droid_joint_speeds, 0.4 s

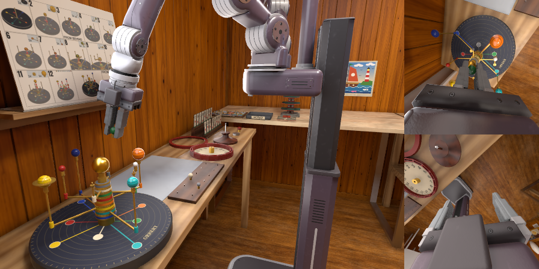R joints 66 12 35 116 0 16 -37, 177 -446 297, 0 0 -100, -47 -88 0, 94. L joints 50 56 -13 109 37 19 13, 395 520 275, 28 3 -96, -95 -11 -28, 18. Torso joints 931. Base. Camera -37 1040 426, 33 -91 -24, -94 -34 0

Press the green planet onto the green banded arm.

[0.00, 0.00, 0.00, 0.00, 0.00, 0.00, 0.00, 0.00, 0.07, 0.09, 0.00, -0.18, -1.18, 0.33, 1.13, 1.00, 0.000, 0.000, 0.000, 0.000]
